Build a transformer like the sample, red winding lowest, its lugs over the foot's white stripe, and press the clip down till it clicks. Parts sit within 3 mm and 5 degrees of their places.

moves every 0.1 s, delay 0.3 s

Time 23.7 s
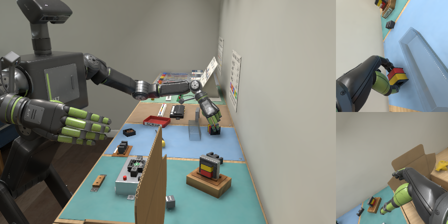C520 R457558389570541559567489427096t515488623i521606624m504606625r487607622l472604602e354598384 L556632560541591508479501598045t515484624i524424625m507424625r490460567l479461560e461594592

Lt501485498i499503499m500503499r500500497l500500498
Lt501477495i499506498m499506497l501500497
L499497500t501477495i499509498m499509497r500500497
L499490500t501478495i499512497m499512496r500500497l501499497
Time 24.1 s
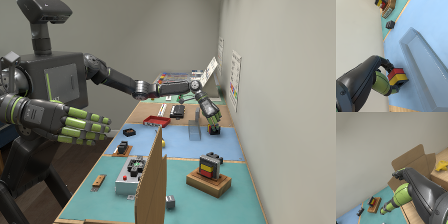C520 R457558389570541559567489427096t515488623i521606624m504606625r487607622l472604602e354598384 L556632560541591508479501598041t515485625i524429626m507428626r490460566l479461560e461594592

L499480499500498500500t501479495r500500497
L497469492500491500500i499510498m500513496r500500497l500500498
L494464482500484500500r500500497l500500498
L491468469501479500500
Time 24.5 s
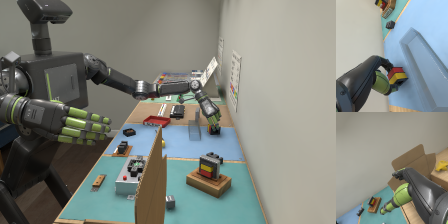C520 R457558389570541559567489427096t515488623i521606624m504606625r487607622l472604602e354598384 L556631560541591508479501598037t516480624i524429625m506426625r490460562l479461556e461593592

L488476458501476500500t500479495m500512497r500499497l500499498
L486485450500474500500
L487492449499473499500
L487499450500473499500r500499499l500499499
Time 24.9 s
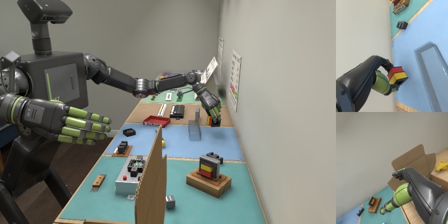C520 R457558389570541559567489427096t515488623i521606624m504606625r487607622l472604602e354598384 L554618554538591518459500591037t516480624i524430625m506427625r490460559l479460554e461592594

L487504452500474500500
L488510456500476499500
L490516463500479499500r499499499
L493520477500486500500
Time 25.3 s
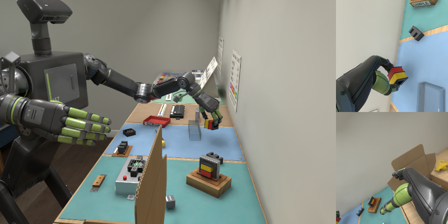C520 R457558389570541559567489427096t515488623i521606624m504606625r487607622l472604602e354598384 L549615532528591531427499568037t516480624i524430625m506427625r490459557l478459552e465596582

L497518491500493500500
L498511499
L499504501
hold
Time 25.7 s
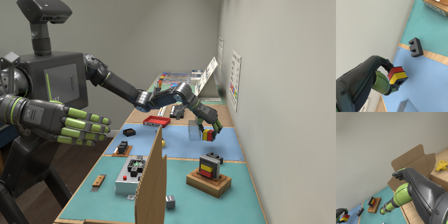C520 R457558389570541559567489427096t515488623i521606624m504606625r487607622l472604602e354598384 L544621516518591538410499544037t516480624i524430625m506427625r490458556l478458551e468602565

hold
hold
hold
hold
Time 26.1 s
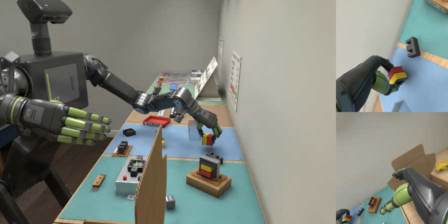C520 R457558389570541559567489427096t515488623i521606624m504606625r487607622l472604602e354598384 L544625516517591539409499542037t516480624i524430625m506427625r489458556l478458551e467603564

L500498502
Lt499479495l500500499
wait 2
L499499501
L499501500502499499500
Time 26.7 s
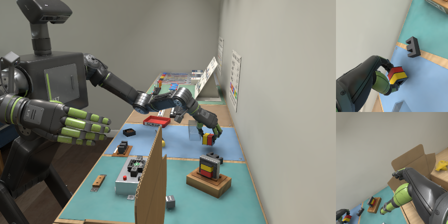C520 R457558389570541559567489427096t515488623i521606624m504606625r487607622l472604602e354598384 L544625516517591539409499542037t516480624i524430625m506427625r489458556l478458551e467603564

L499502500503499499500
L499502500503500499500
L499501500503500499500
L498501500503500499500
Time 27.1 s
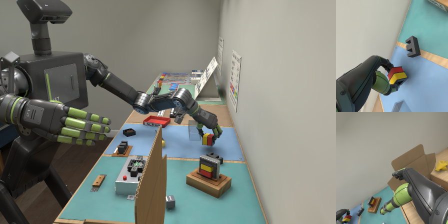C520 R457558389570541559567489427096t515488623i521606624m504606625r487607622l472604602e354598384 L544626516517590540409499541037t515480624i524430625m506427625r489458556l478458551e467603563

L499500500503500500500
L499500500503500500500
L499500500503500499500
L499501500503500499500
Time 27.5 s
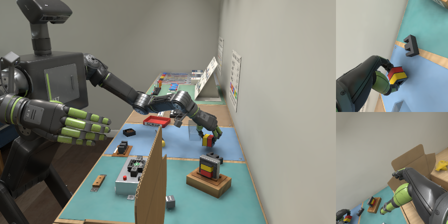C520 R457558389570541559567489427096t515488623i521606624m504606625r487607622l472604602e354598384 L544627516518588545409498541037t515480624i524430625m506427625r489458556l478458551e467603562

L499501500503500499500
L499501500503501499500
L499501500503501500500
L499501500503500500500
